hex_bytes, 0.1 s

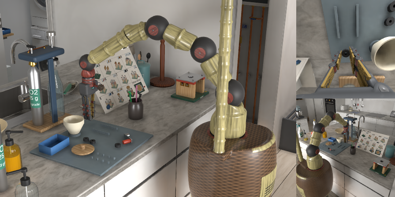R -294 922 2130, 0 100 0, -54 0 -84, 26. Base. Camera 990, 0 36 93, 100 0 0

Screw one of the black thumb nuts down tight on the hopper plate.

8017F27FF800800800DFF800800800
